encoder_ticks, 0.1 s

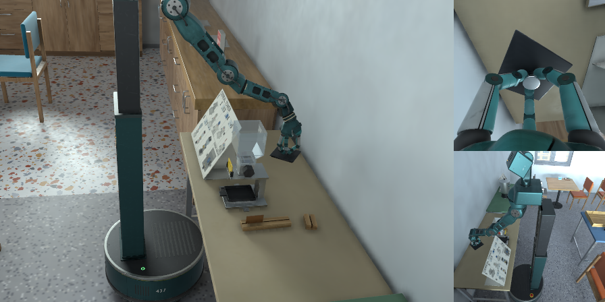R joints 14 35 38 -28 -40 -136, 583 -161 128, 0 0 -100, -75 66 0, 15, tips 0 -13 151, 15 9 152, -15 9 151. Torso joints 834. Base. Camera -171 -1718 1114, 25 82 -51, 97 -24 8
2209,2448,2476,1731,1599,499,15,0,-13,151,15,9,152,-15,9,151,834,0,0,2048

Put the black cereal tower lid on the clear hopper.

2210,2438,2503,1740,1581,488,1,0,6,140,-10,-6,135,9,-6,136,834,0,0,2048
